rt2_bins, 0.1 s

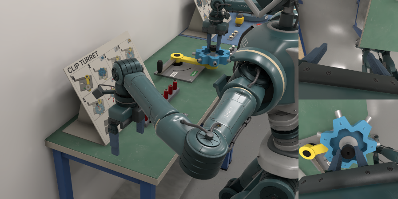R 422 -450 133, 0 0 -100, -100 -3 0, 34. L 301 418 181, 1 0 -100, 0 -100 0, 110. Base. Camera -195 1113 798, 46 -74 -50, -85 -53 1

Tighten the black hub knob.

0 128 128 128 128 128 97 190 128 128 128 128 128 128 0 128 128 128
